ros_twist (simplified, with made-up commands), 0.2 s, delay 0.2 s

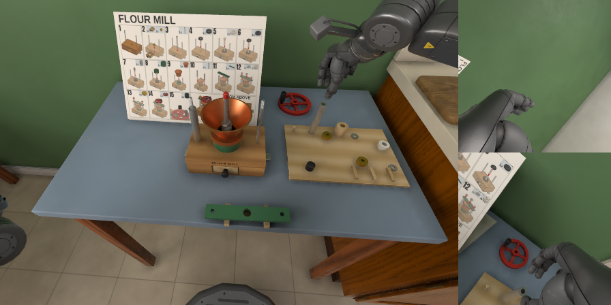R 598 -203 972, 0 0 -100, 100 -1 0, 34, tips 15 22 124, 24 71 125, 7 71 125, -10 40 66, -21 39 59. L 309 441 1122, 0 0 100, -97 -26 0, 96, tips 15 11 123, 21 -104 125, 4 -105 125, -12 -105 122, -28 -103 103. Base. Head 4 45. Camera 132 5 1292, 62 4 -79, 6 -100 -1

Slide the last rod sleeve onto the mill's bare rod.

right_twist: {linear: {x: -0.001, y: 0.001, z: -0.026}, angular: {x: 0.00, y: 0.00, z: 0.00}}
right_gripper: {position: 0.034}
right_thumb: {thumb_x: 0.000, thumb_y: 0.000, thumb_z: 0.000}
right_index: {index_x: 0.000, index_y: 0.000, index_z: 0.000}
right_middle: {middle_x: 0.000, middle_y: 0.000, middle_z: 0.000}
right_ring: {ring_x: 0.000, ring_y: 0.000, ring_z: 0.000}
right_little: {little_x: 0.000, little_y: 0.000, little_z: 0.000}
left_twist: {linear: {x: 0.001, y: 0.002, z: -0.001}, angular: {x: 0.00, y: 0.00, z: 0.00}}
left_gripper: {position: 0.096}
left_thumb: {thumb_x: 0.000, thumb_y: 0.000, thumb_z: 0.000}
left_index: {index_x: 0.000, index_y: 0.000, index_z: 0.000}
left_middle: {middle_x: 0.000, middle_y: 0.000, middle_z: 0.000}
left_ring: {ring_x: 0.000, ring_y: 0.000, ring_z: 0.000}
left_little: {little_x: 0.000, little_y: 0.000, little_z: 0.000}
cmd_vel: {linear: {x: 0.000, y: 0.000}, angular: {z: 0.00}}
head: {pan: 0.00, tilt: 0.00}
